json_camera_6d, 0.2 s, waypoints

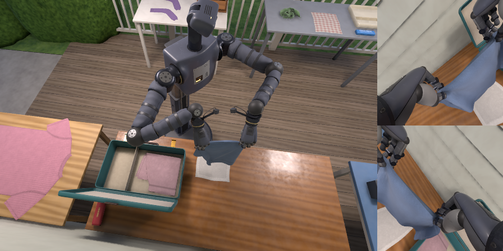R 80 107 1018, 1 49 87, 30 83 -47, 1, tips 17 33 125, 21 51 126, 2 47 125, -12 47 122, -28 49 110. L 286 96 1023, -1 49 87, 19 -86 48, 0, tips 15 -36 125, 22 -51 126, 6 -51 127, -13 -48 122, -28 -49 109. Base. Camera 1392, 0 -47 -88
{"right": {"position": [0.080, 0.107, 1.018], "rotation": [0.954, -0.264, 0.139, 0.298, 0.829, -0.473], "gripper": 0.001, "thumb": [0.017, 0.033, 0.125], "index": [0.021, 0.051, 0.126], "middle": [0.002, 0.047, 0.125], "ring": [-0.012, 0.047, 0.122], "little": [-0.028, 0.049, 0.110]}, "left": {"position": [0.286, 0.096, 1.023], "rotation": [-0.982, -0.170, 0.088, 0.191, -0.855, 0.482], "gripper": 0.000, "thumb": [0.015, -0.036, 0.125], "index": [0.022, -0.051, 0.126], "middle": [0.006, -0.051, 0.127], "ring": [-0.013, -0.048, 0.122], "little": [-0.028, -0.049, 0.109]}, "base": [0.000, 0.000, 0.000]}

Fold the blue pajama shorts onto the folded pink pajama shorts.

{"right": {"position": [0.080, 0.107, 1.018], "rotation": [0.952, -0.271, 0.143, 0.306, 0.826, -0.474], "gripper": 0.000, "thumb": [0.020, 0.072, 0.106], "index": [0.018, 0.028, 0.114], "middle": [0.005, 0.037, 0.119], "ring": [-0.012, 0.048, 0.122], "little": [-0.028, 0.049, 0.110]}, "left": {"position": [0.287, 0.096, 1.023], "rotation": [-0.982, -0.168, 0.091, 0.191, -0.854, 0.485], "gripper": 0.000, "thumb": [0.019, -0.074, 0.106], "index": [0.019, -0.029, 0.115], "middle": [0.005, -0.037, 0.119], "ring": [-0.013, -0.048, 0.122], "little": [-0.027, -0.050, 0.109]}, "base": [-0.004, 0.000, -0.129]}
